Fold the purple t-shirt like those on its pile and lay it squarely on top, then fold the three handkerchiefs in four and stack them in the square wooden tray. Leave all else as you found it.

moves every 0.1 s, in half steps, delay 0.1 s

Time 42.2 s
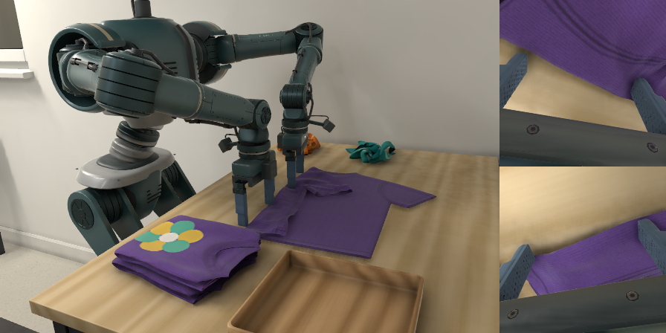C518 R500597466500600500550500587110e456518410 L527597519500600500472500404110e543511586

R506456494500520500500 L506456496498510496500
R510462494500522500490 L510460496498510494490
R516468488500528500500 L522468491496512492500
R521474479500534500480e498482500 L532474485494516490482e496480504
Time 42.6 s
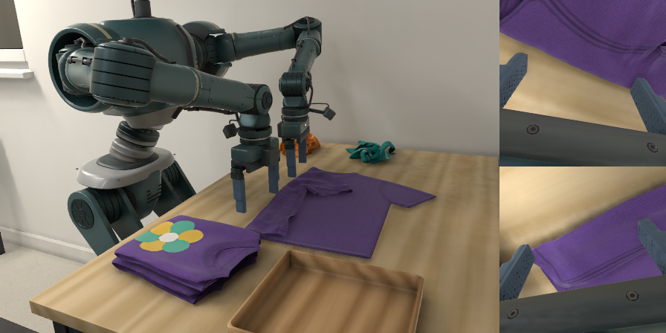C518 R502589465501600500562500578110e455514409 L528589518504600498465500406104e542507588

R531480469500536500500 L549476479494518488500e496480500
R541482461500536500470 L565476472494520488489
R547482453502536500500 L577480468494518488500
R553482449502536500479 L587482464492518488489
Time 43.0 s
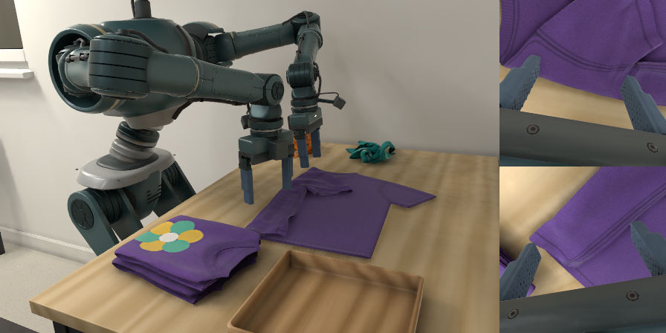C518 R510584458500600500581500559087e454512409 L540584513512599492452499412080e542504588

R555484446500534500500 L591484459492518488500
R557488446498534500487 L593484459492518488489e503504478
R557490446500536500500 L595488459494518486500e503502476
R555492448500536500488 L591490461492518486488e503508476
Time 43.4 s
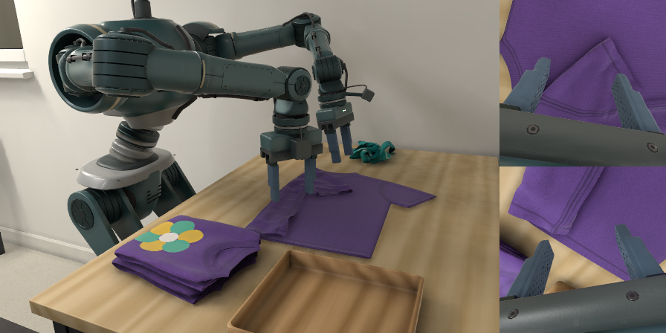C518 R520581448500600500592500539062e456512410 L557580506517597486442498418062e542505586

R549494453500536500500 L581494464492520488500e503512476
R545496461500534500495 L571496468492518488495
R539500465500532498500 L559500470494516490500
R535506469500530498496 L553506475494512492496
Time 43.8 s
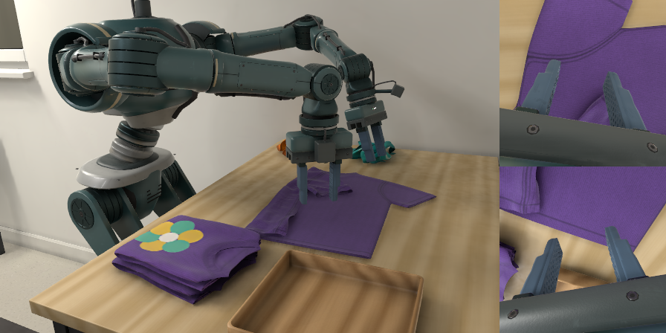C518 R532580437499600500599500510047e462512414 L577579497524594476431500428047e543509580

R533512473500530500500 L549512477494510494500
R531516475498530500496 L547516477494510494497
R529520475498530500500 L543522479494510494500
R527526475500530500497 L541526479494510494496
